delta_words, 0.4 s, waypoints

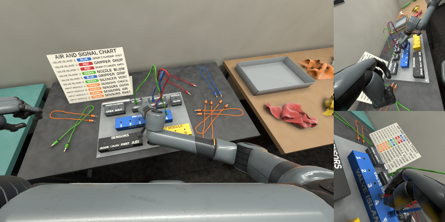R -106 622 370, 8 96 27, -62 -16 76, 10, tips 17 33 124, 24 58 125, 6 60 125, -14 59 121. L -474 407 213, -1 100 0, -65 -1 -76, 10, tips 17 -28 108, 26 -65 110, 6 -44 74, -13 -40 67. Base. Head 0 57. Camera 715, 0 84 54, 100 0 0

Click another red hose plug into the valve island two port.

R right 0 close 10t503529487i499483493m500491496r501492500 L open 1t500500500i500500500m500500500r500500499 B500500500
